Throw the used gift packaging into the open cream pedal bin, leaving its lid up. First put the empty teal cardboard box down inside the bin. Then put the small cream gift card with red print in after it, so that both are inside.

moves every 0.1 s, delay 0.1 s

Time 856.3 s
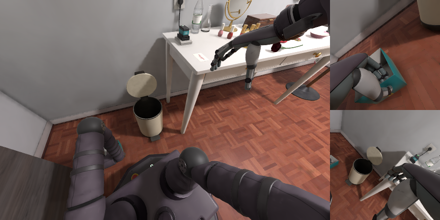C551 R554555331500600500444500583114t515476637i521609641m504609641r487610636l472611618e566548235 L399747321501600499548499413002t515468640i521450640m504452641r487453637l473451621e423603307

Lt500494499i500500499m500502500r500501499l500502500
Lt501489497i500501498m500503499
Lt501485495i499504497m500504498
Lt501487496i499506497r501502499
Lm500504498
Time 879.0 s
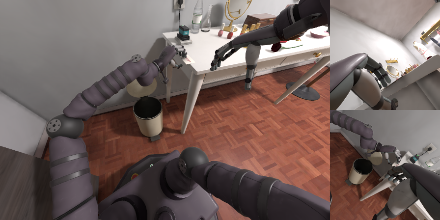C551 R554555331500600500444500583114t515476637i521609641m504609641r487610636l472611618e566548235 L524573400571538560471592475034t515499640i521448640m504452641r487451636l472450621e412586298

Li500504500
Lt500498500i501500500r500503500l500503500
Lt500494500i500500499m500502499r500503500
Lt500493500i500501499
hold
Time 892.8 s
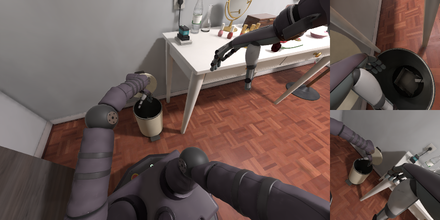C551 R554555331500600500444500583114t515476637i521609641m504609641r487610636l472611618e566548235 L460658396481596477442471424113t515522638i521394640m504394640r488393636l472394620e446574301

L517439479
L517450480
L514463482
L511473486
L507483490
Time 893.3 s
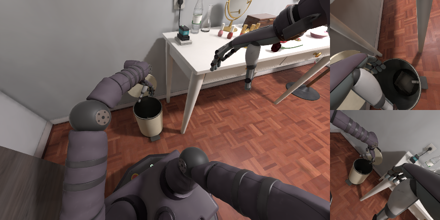C551 R554555331500600500444500583114t515476637i521609641m504609641r487610636l472611618e566548235 L466638389481596477442471424113t515522638i521394640m504394640r488393636l472394620e448563293

hold
hold
L500498499
hold
hold
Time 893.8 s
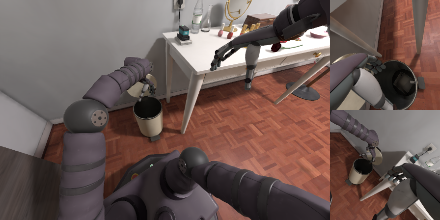C551 R554555331500600500444500583114t515476637i521609641m504609641r487610636l472611618e566548235 L467635387481596477442470424113t515522638i521394640m504394640r488393636l472394620e448561292

hold
hold
hold
hold
hold
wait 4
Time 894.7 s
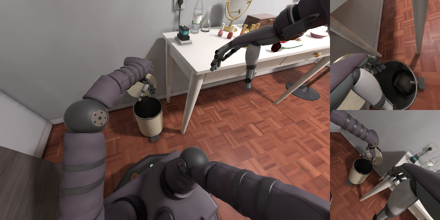C551 R554555331500600500444500583114t515476637i521609641m504609641r487610636l472611618e566548235 L467635387481596477442470424113t515522638i521394640m504394640r488393636l472394620e448561292

hold
hold
hold
hold
hold
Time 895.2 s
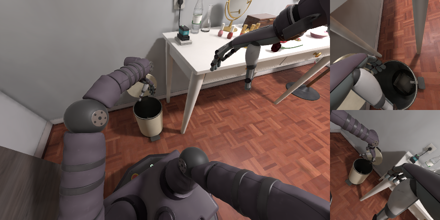C551 R554555331500600500444500583114t515476637i521609641m504609641r487610636l472611618e566548235 L467635387481596477442470424113t515522638i521394640m504394640r488393636l472394620e448561292

done
